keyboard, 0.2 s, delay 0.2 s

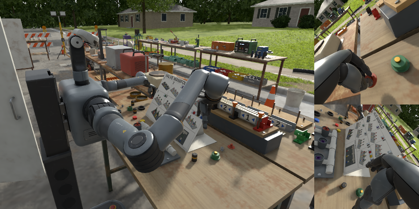R 200 396 764, 0 100 0, 6 0 100, 96, tips 17 -13 122, 29 106 123, 6 107 125, -18 107 121. L -50 606 1628, 1 100 0, -69 0 -73, 3, tips 17 -37 123, 25 -58 125, 6 -56 125, -13 -40 61. Base. Camera 665, 0 39 92, 100 0 0

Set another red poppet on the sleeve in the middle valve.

L> a15 r6 s30 e8 j1 x3 thumb -1 -2 0 ring 0 0 -1
